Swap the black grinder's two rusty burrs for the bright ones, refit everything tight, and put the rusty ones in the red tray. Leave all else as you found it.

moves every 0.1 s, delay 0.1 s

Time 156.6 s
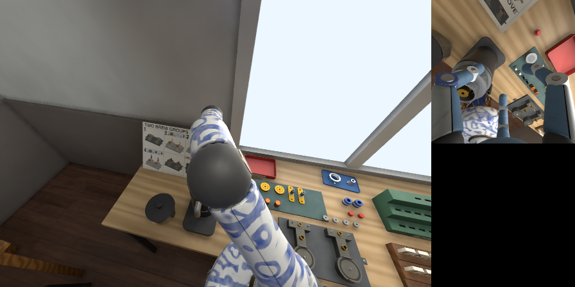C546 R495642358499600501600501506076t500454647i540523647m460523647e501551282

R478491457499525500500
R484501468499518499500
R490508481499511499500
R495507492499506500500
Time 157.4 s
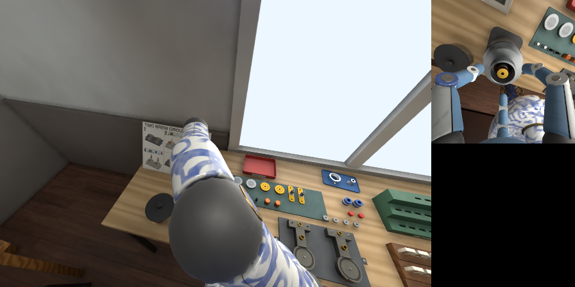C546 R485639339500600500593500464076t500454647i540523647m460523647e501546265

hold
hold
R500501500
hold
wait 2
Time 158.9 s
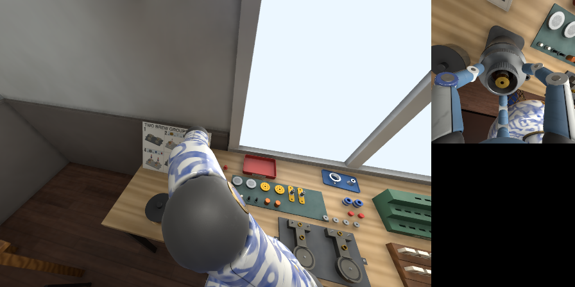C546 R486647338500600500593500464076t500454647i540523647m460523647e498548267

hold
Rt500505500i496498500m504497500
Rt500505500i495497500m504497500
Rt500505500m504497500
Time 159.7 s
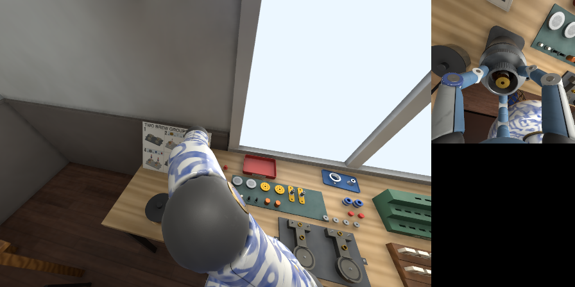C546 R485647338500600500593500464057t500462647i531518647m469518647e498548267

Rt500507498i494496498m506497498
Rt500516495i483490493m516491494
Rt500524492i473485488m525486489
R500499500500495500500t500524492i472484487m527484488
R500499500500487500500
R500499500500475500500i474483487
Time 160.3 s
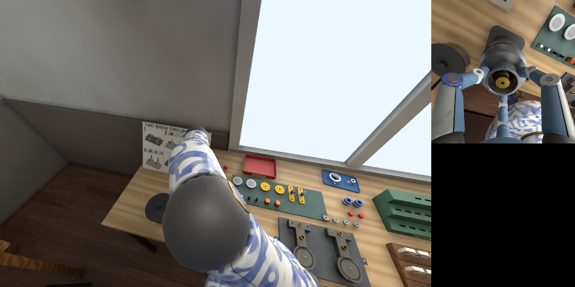C546 R485648338500600500595500469053t500465646i529518646m470517646e498548267

R500499500500463499500i474482487m527485487
R500499500500452500500e511495506
R501499500500445500500
R501499499500441500500
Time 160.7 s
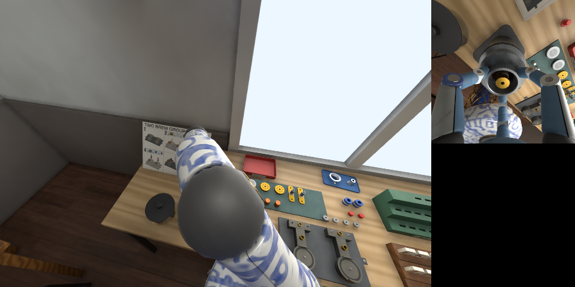C546 R485648339500600500596500527053t500465646i529518646m470516646e502546269

R500499500500440500500
R500499500500440500500
R501499499500439499500
R501499499500439499500i475481487m527486487e509497506
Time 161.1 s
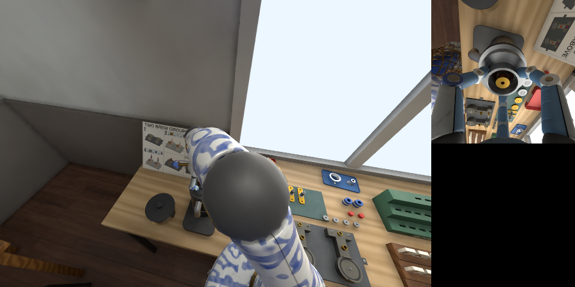C546 R485647339500600500540500591053t500465646i529518646m470517646e509543272

R501499500499440500500
R501499500499440500500
R501499500500440500500
R501499499500440500500
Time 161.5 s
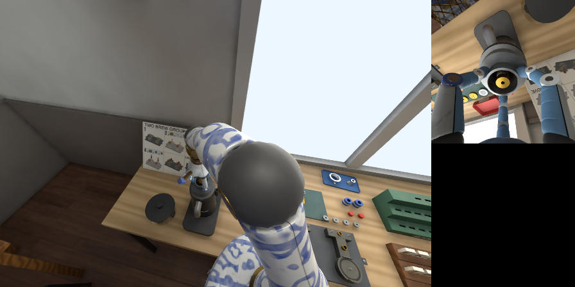C546 R485648338500600500454500589053t500465646i529517646m471517646e514542275

R501499499500440500500
R501499500500440500500e506499503
R501499500500440499500
R501499500500440499500
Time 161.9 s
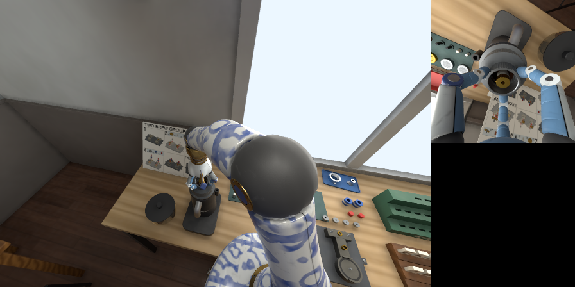C546 R485647338500600500402500520053t500465646i529518646m471517646e518541277

R501499500500440500500
R502499500500440500500
R501499500500439500500
R501500500500444500500
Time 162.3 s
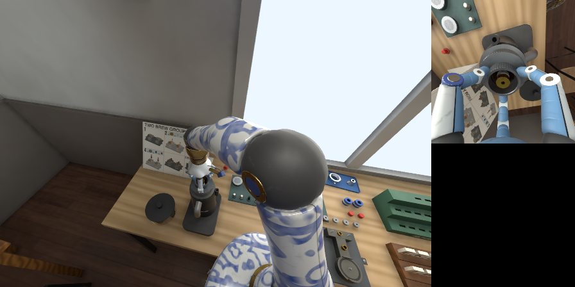C546 R485647338500600500422500437053t500465646i529518646m471517646e521541280

R501499500500452500500
R501499500500462500500e502500501
R501500501500473500500
R501500501500483500500
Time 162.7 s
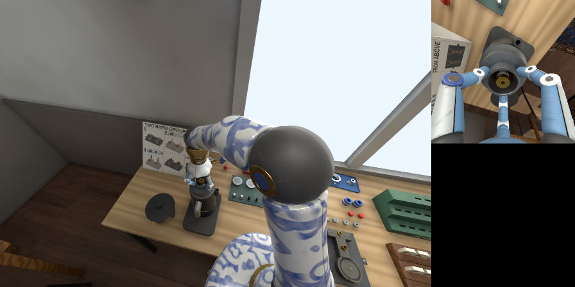C546 R485647338500600500477500403053t500465646i529518646m471517646e523541281

Rt500522492i475480487
hold
hold
R500500500500500500500
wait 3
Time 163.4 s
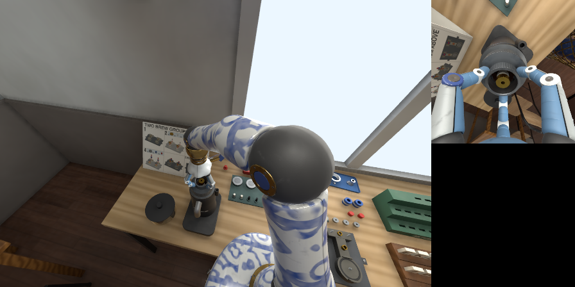C546 R485647338500600500488500401053t500465646i529518646m471517646e524541281

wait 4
Rt500516495i482486492m519490492
R501499501500502500500t500505499i494495499m506497499
R501499501500503500500t500499500i501500500m499500500
R501500500500505500500t500498500i501500500m499500500
R501500500500511500500t500498500i501501500m499500500
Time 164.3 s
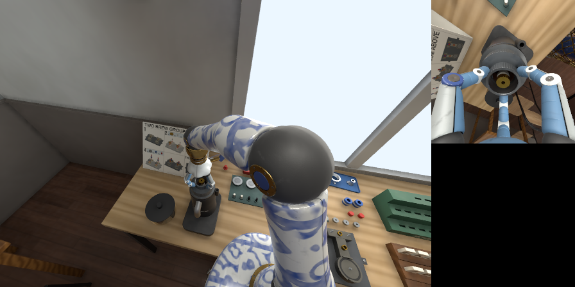C546 R485647338500600500485500401056t500464646i531518647m470519646e524541281

R501500500500520500500t500498500i501501500m498500500
R500500500500532500500t500494500i505503500m494502500
R500500500500542500500t500495500i505503500m494502500
R500500500500551500500
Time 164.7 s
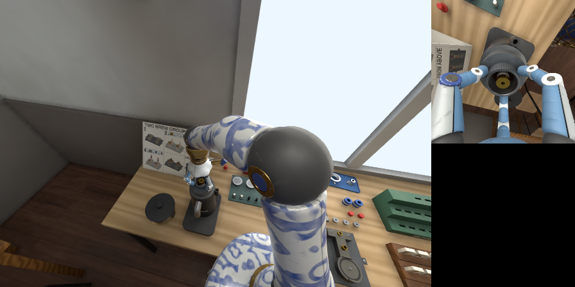C546 R485647338500600500457500410062t500461646i533519647m467520647e523541281

R500500500501557500500
R500499500501559500500
R500499500500559500500i501500500e490501494
R500500500500559500500
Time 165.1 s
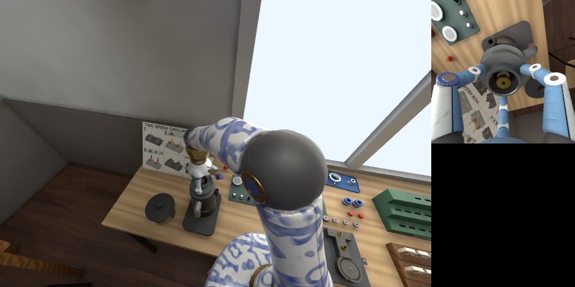C546 R485647338500600500405500468069t500457646i536521647m463522647e520541279

R500500500500559500500
R501500500500559500500
R501500500500560500500
R500500499500560500500e490502493
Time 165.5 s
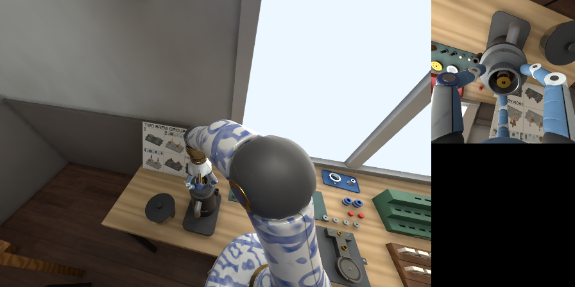C546 R485647339500600500415500553070t500457646i537521647m463522646e517541277

R500500499501559500500
R500500500501559500500
R500500500500559500500
R500499500500559501500e487503493
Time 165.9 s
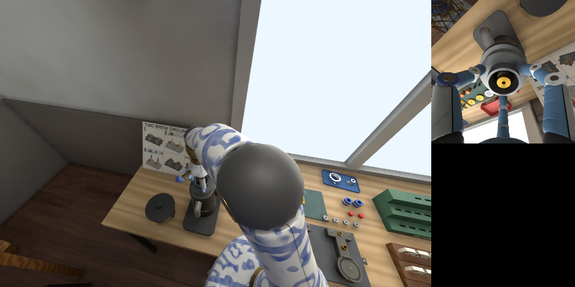C546 R486647338500600500487500599070t500457646i537521647m463522646e513542275

R500499500501559500500
R500500500501560500500
R500500500500560500500
R500500500500559500500
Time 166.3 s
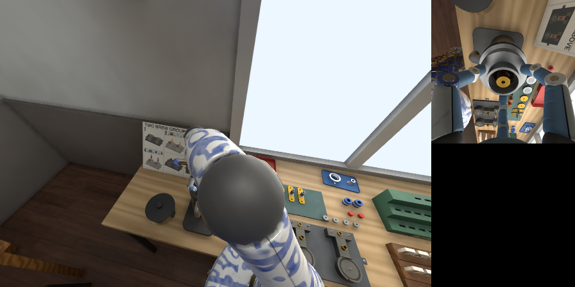C546 R486647339500600500568500573070t500457646i537521647m463522646e507544272

R500500500500558500500
R500500500501551500500e485507491
R500500500501543500500
R500499499500532500500
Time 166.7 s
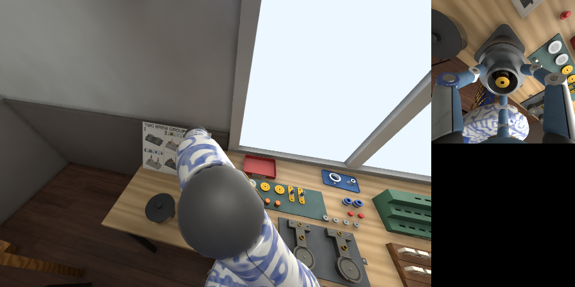C546 R485647339500600500600500499070t500457646i537521647m463522646e501546269

R500499500500522500500
R500500500500511500500
hold
hold
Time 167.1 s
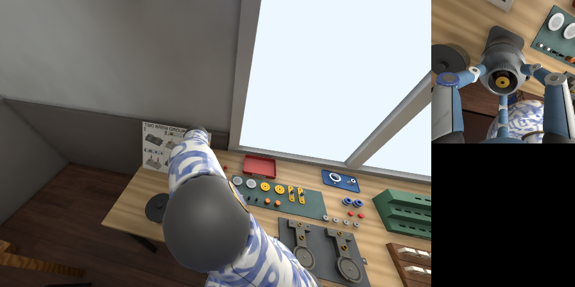C546 R485647338500600500593500464070t500457646i537521647m463522646e498548267

R501500500500500500500
Rt500503500i497499500m502499500
Rt500505500i496498500m504497500
Ri496497500
Rt500505500i496497500m504497500
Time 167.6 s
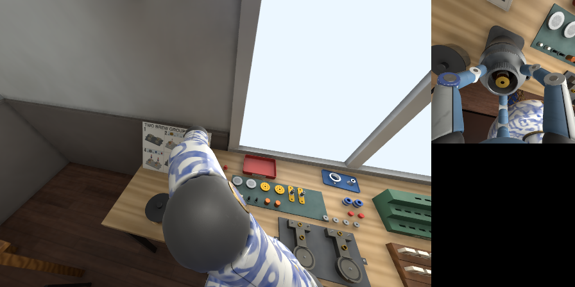C546 R485647338500600500593500464066t500460646i535521647m464521647e498548267

Rt500505500i496497500m504498500
Rt500499500i495498500m504498500
Rt500499500i499499500m504498500
Rt500502500i498499500m501500500
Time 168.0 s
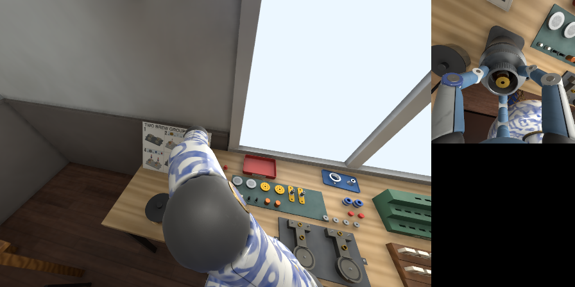C546 R485647338500600500593500464058t500462647i531518647m468518647e498548267

Rt500511497i488493496m511494496
Rt500519494i477488491m522488491
R500500500500498500500t500524492i471484486m528484487
R500499500500491500500
R500499500500482500500t500522492
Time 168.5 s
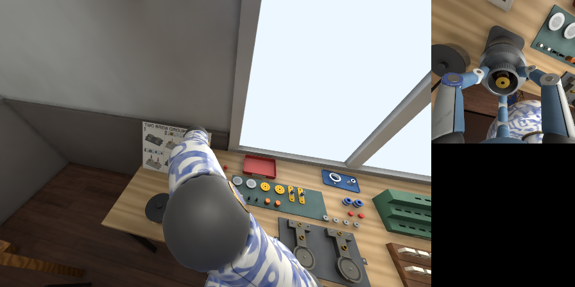C546 R485647338500600500594500467053t500465646i529517646m470517646e498548267

R501499500500469500500
R501499500500458500500m528486488
R501499500500448500500e512494506
R501499499500442500500
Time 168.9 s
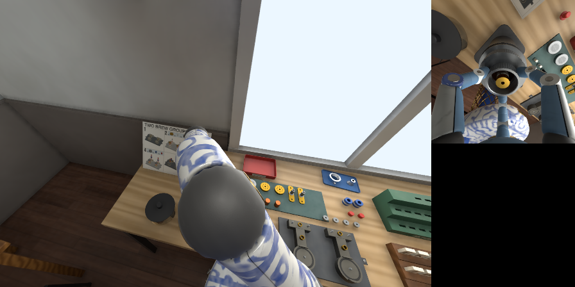C546 R485647339500600500599500517053t500465646i529517646m469517646e502546269

R500499499500440499500
R501499500500440500500
R501499500499440500500
R501499500499440500500
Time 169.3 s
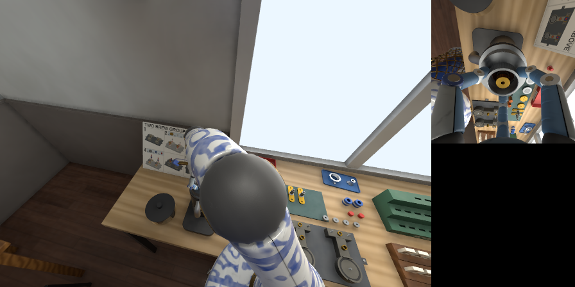C546 R485647339500600500550500587053t500465646i530517646m470517646e508543272

R501499500500440500500
R501499500500440500500e509498504
R501499500500439500500
R501499500500439499500
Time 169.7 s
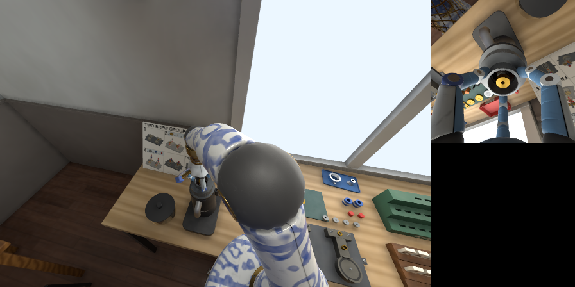C546 R485647338500600500465500593053t500466646i529517646m470517646e513542275

R501499500500440499500
R501499500499440500500
R501499500499440500500i473484487m529487487
R501499500500440500500e506499504
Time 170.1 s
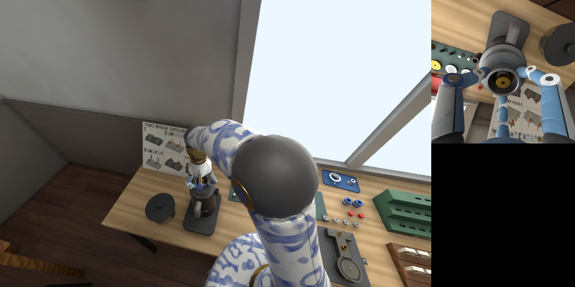C546 R485647338500600500405500531053t500466646i529518646m470517646e518541277

R501499500500440500500
R501499500500439499500
R501499500500439499500
R501499500500441500500m528487488
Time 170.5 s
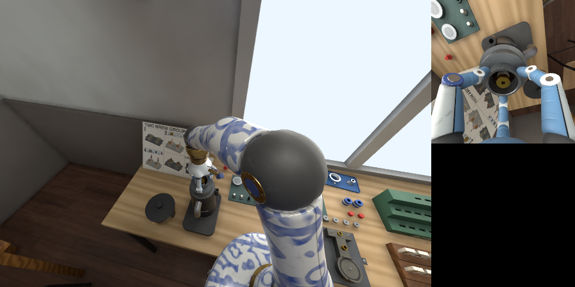C546 R485647338500600500416500446053t500466646i529518646m470518646e521541279

R501499500500448500500
R501499500500457500500
R500499500500468500500e501500501
R500499500500478500500
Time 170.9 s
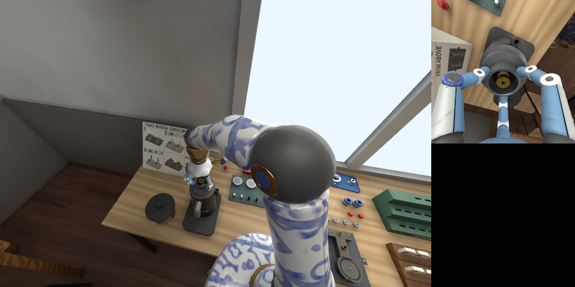C546 R485647338500600500472500404053t500466646i529518646m470518646e524541281

R501499500500488499500
hold
hold
Rt500515495i479487491m522490492
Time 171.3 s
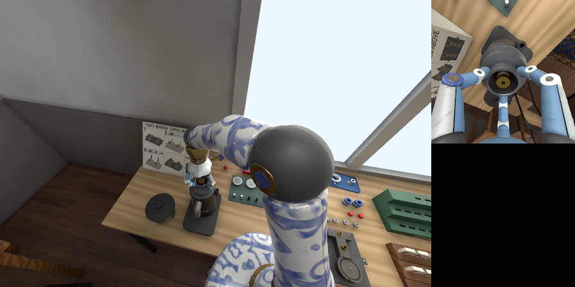C546 R485647338500600499487499401053t500466646i529518646m470518646e524541282

R501499500501501500500t500505499i492495498m508496498
R501499500501503500500t500499500i501500500m499500500
R501500500500506500500t500499500i501501500m499500500
R500500500500512500500t500499500i501501500m499500500
R500500500500520500500t500498500i502501500m499500500
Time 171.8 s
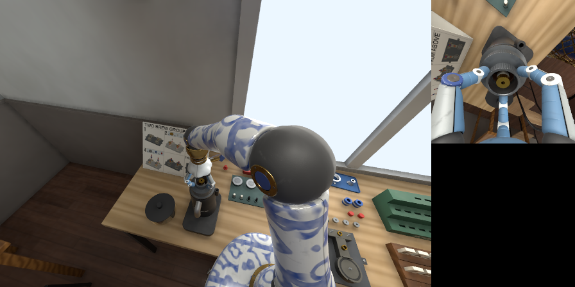C546 R486647339500600500483500401057t500464646i531518647m468519646e524541281

R500500500500531500500t500494500i505503500m496502500
R500500500500542500500t500493500i506503500m495503500
R500499500500551500500t500495500i504502500m496502500
R500499499500557500500m498501500
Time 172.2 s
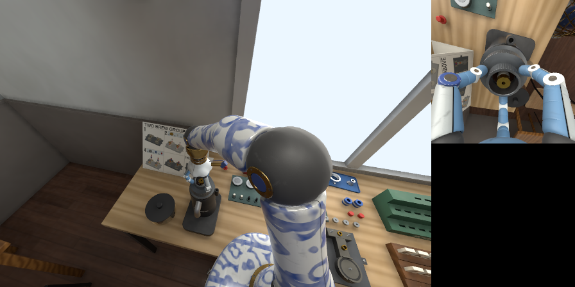C546 R485647339500600500443500418066t500459646i535521647m465521646e522541281

R500500499501559500500e491500493
R500500500501559500500
R500500500500559500500
R500500500500559501500
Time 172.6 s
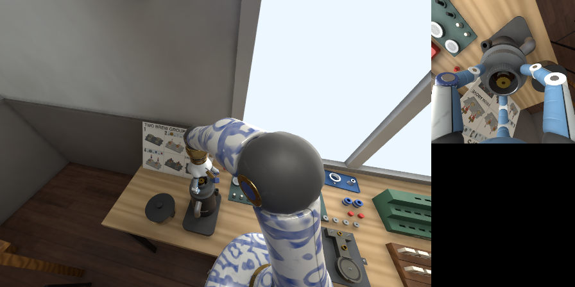C546 R485647338500600500401500490070t500457646i537521647m463522646e519541278

R500500500500560500500
R500500500500560500500e489502493
R500500500500559500500
R500499500501559500500
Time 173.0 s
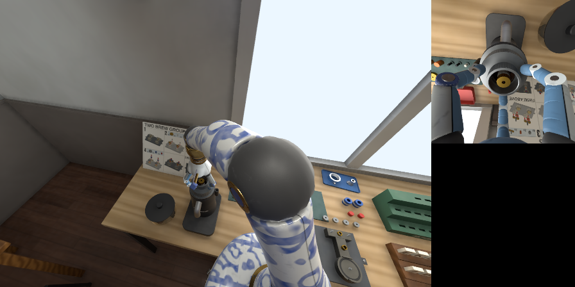C546 R485647338500600500429500570070t500457646i537521647m463522646e516542276

R501499500501560500500
R501500500500560500500
R500500500500559500500e487503493
R500500500501559500500
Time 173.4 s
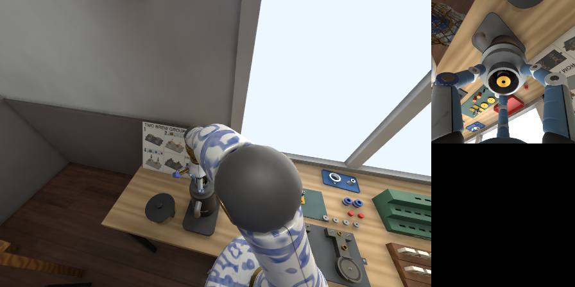C546 R485647338500600500509500600070t500457646i537521647m463522646e512542274

R500500499501559500500
R501500500500559500500
R500500500500559501500e485506492
R500500500501558500500
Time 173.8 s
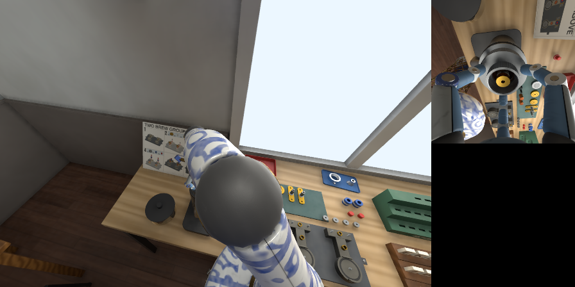C546 R485647338500600500582500557070t500457646i537521647m463522646e506544271

R500499499501552500500
R500499500500543500500
R500500500500532500500
R500500500500522500500
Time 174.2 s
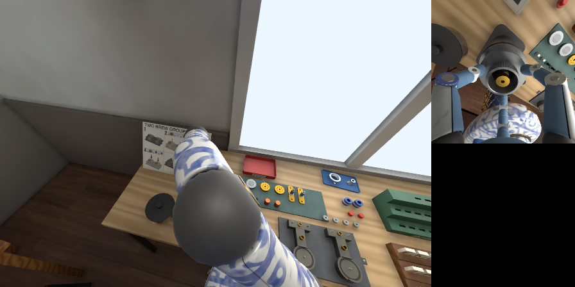C546 R485647338500600500599500484070t500457646i537521647m463522646e500547268

R500500500500511500500
hold
R500500500500500500500
hold
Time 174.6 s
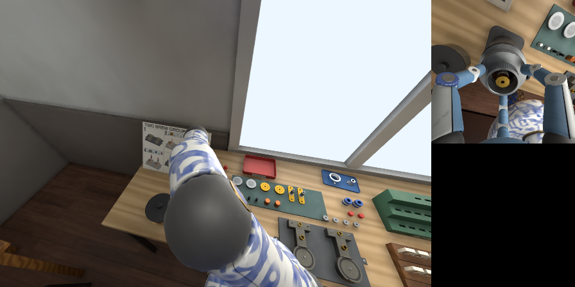C546 R485647338500600500593500464070t500457646i537521647m463522646e499548267

Rt500502500i498498500m502499500
Rt500504500i496497500m504497500
Rt500504500
Rt500504500i496498500m504498500
Rt500504500i495498500m504498500
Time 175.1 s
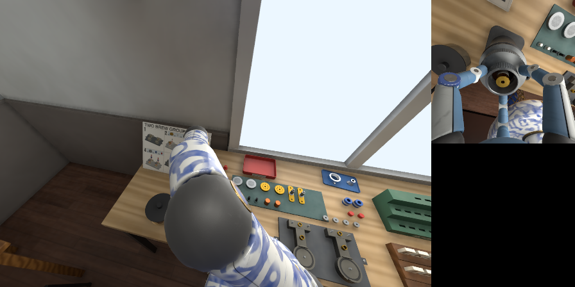C546 R485647338500600500593500464062t500461646i534519647m466519646e499547267

Rt500504500i495498500m504498500
Rt500499500i496497500m504498500
Rt500501500i499499500m501500500
Rt500509498i489493496m510494497
Rt500518495i479488491m520488492
R500500500500499500500t500523492i472484486m527484487
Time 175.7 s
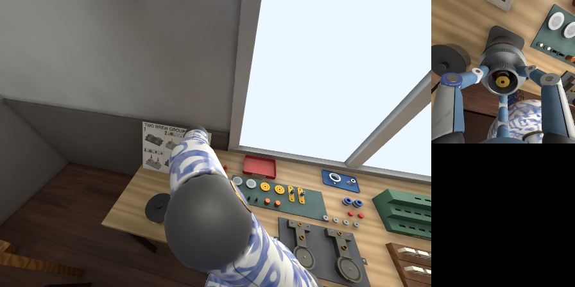C546 R485647338500600500593500464055t500464646i530517647m470518646e499547267

R500500500500491500500
R500499500500481500500i473484487m526485488
R501499500500469500500i474483488
R500499500500458500500
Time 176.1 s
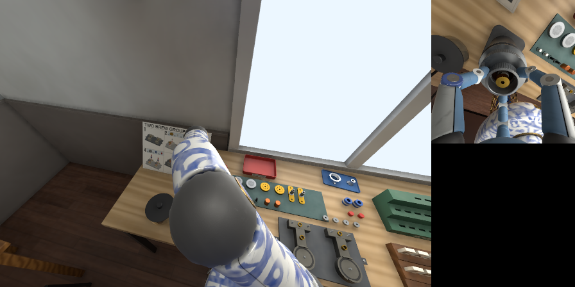C546 R485647338500600500599500483053t500465646i529518646m470517646e500547268

R500499500500449500500e512495505
R500499500500443500500
R500499499500440499500
R501499499500439500500
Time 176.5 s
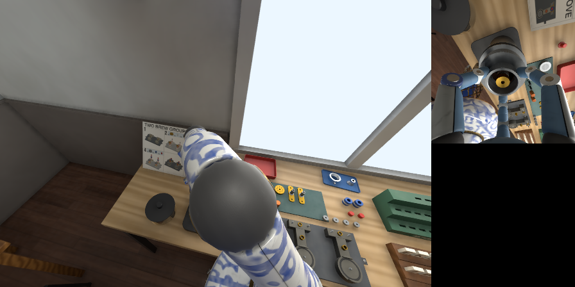C546 R485647339500600500583500556053t500465646i529518646m470517646e506544270

R501499500500440500500
R501499500500440500500
R501499500500440500500e508497505
R501499500499440499500
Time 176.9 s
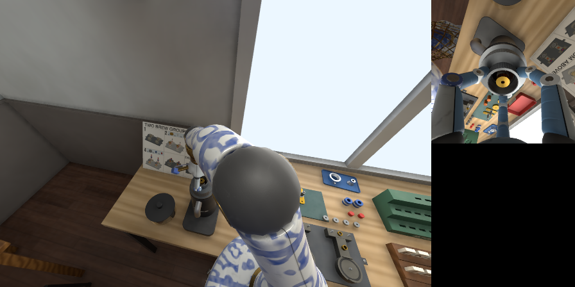C546 R485647339500600500508500600053t500465646i529518646m470517646e512542274

R501499499500439499500
R501499500500439500500
R501499500500440500500
R501499500500440499500
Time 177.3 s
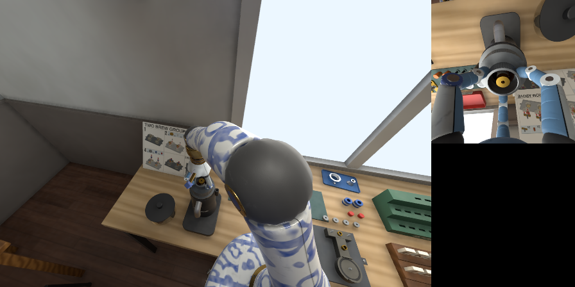C546 R485647338500600500427500569053t500465646i529518646m471517646e516541276

R501499500500440499500
R501499500499440500500
R501499500499440500500e505500504
R501500500500439499500i475482488
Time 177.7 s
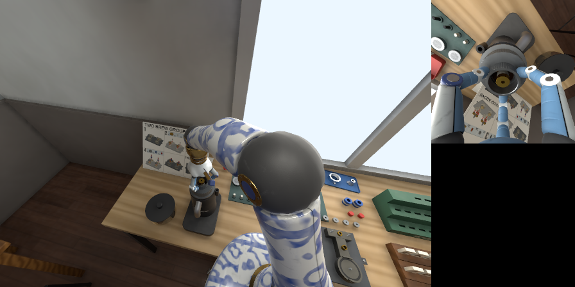C546 R485647338500600500401500487053t500465646i529518646m470517646e520541279

R501500500500439499500
R501499500500441500500
R501499501500449500500
R501500501500457500500
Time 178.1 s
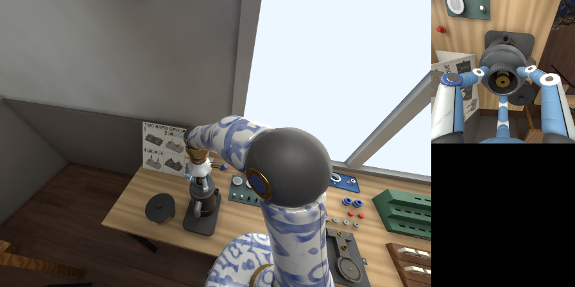C546 R485647338500600500446500416053t500465646i529518646m470517646e522541280

R501500501500468500500
R501500500500478500500
R501500500500488500500
hold
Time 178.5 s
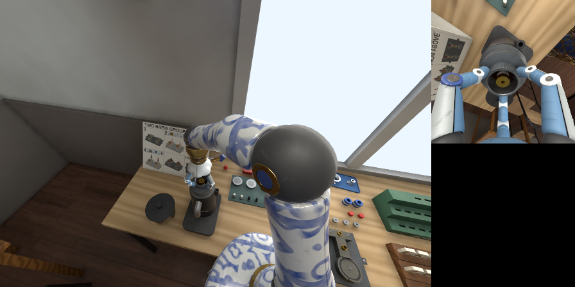C546 R485647338500600500486500401053t500465646i529517646m470517646e524541282

hold
R501500501500501500500t500516495i481486492m521489492
R501500501500502500500t500506499i493495498m507496498
R501500501500503500500t500499500i500501500m499500500
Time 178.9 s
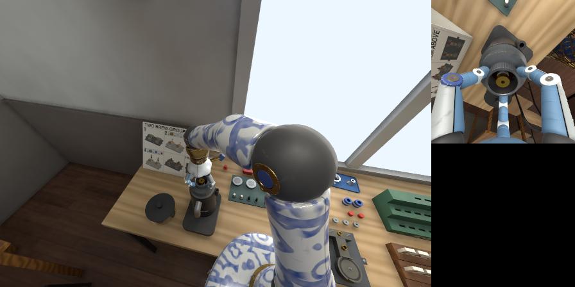C546 R485647338500600500487500401053t500465646i529517646m470518646e525541282

R501500500500505500500t500498500i501501500m499500500
R500500500500512500500t500498500i501501500m499500500
R500500500501520500500t500498500i502501500m499500500
R500500500501531500500t500495500i506503500m495501500e493500495
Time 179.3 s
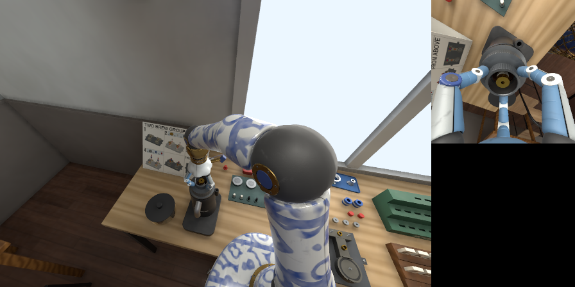C546 R485647338500600500474500403059t500463646i531519646m468520646e524541281

R500499500500542500500i506503500m495502500
R500499500500551500500m495502500
R500500500500557500500m498501500
R500500500500559500500i501500500
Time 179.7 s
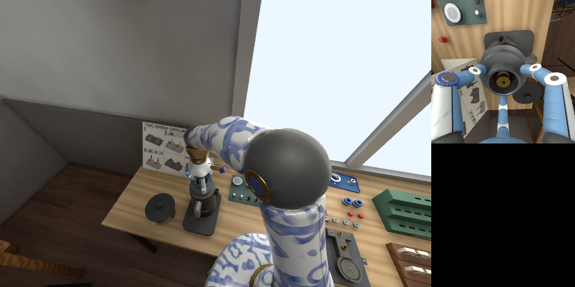C546 R486647338500600500421500439069t500458646i537522646m463521646e522541280

R500500500500560500500
R500500500500559500500e491501494
R500500500500559500500
R500500500501559500500
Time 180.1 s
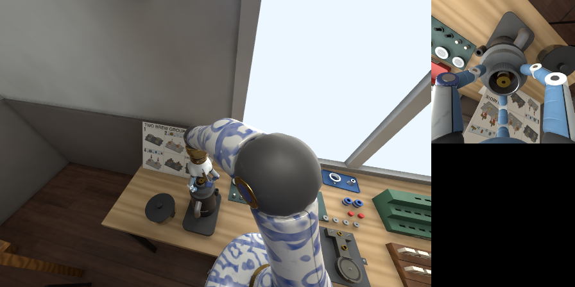C546 R485647338500600500402500522069t500458646i537521646m463521646e519541278

R501500500501560500500
R500500499500560501500
R500500500500559501500e489502493
R500499500500559500500
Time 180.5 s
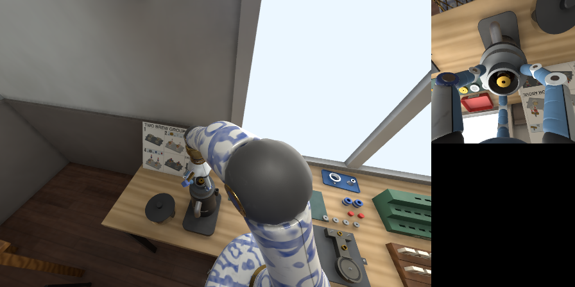C546 R485647338500600500455500589069t500458646i537521646m463521646e515541276

R500499500500560500500
R500500500501560500500
R500500500501559500500
R500500499500559500500e487504492
